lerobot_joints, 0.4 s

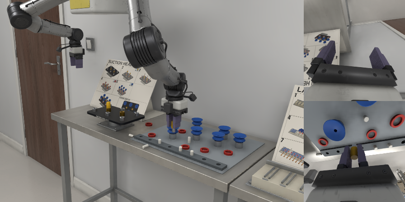R joints -27 46 -28 114 23 -67 22, 173 -318 87, 0 0 -100, 30 -95 0, 19. L joints -66 18 39 130 44 -76 -15, 24 474 231, 0 0 -100, 0 100 0, 94. Torso joints 674. Base. Camera -477 -1253 489, 49 83 -26, 86 -50 1
{"right_j1.pos": -26.8, "right_j2.pos": 45.8, "right_j3.pos": -27.8, "right_j4.pos": 114.0, "right_j5.pos": 22.5, "right_j6.pos": -67.5, "right_j7.pos": 22.3, "right_grip.pos": 20, "left_j1.pos": -66.0, "left_j2.pos": 18.2, "left_j3.pos": 39.2, "left_j4.pos": 129.8, "left_j5.pos": 44.0, "left_j6.pos": -76.5, "left_j7.pos": -15.5, "left_grip.pos": 100, "t1.pos": 673.8, "forward.pos": 0.0, "left.pos": 0.0, "turn_left.pos": 0.0}

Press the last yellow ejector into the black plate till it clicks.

{"right_j1.pos": -27.5, "right_j2.pos": 35.7, "right_j3.pos": -34.7, "right_j4.pos": 120.6, "right_j5.pos": 9.7, "right_j6.pos": -77.6, "right_j7.pos": 28.0, "right_grip.pos": 0, "left_j1.pos": -66.0, "left_j2.pos": 18.2, "left_j3.pos": 39.2, "left_j4.pos": 129.8, "left_j5.pos": 44.0, "left_j6.pos": -76.5, "left_j7.pos": -15.5, "left_grip.pos": 100, "t1.pos": 673.8, "forward.pos": 0.0, "left.pos": 0.1, "turn_left.pos": 0.0}
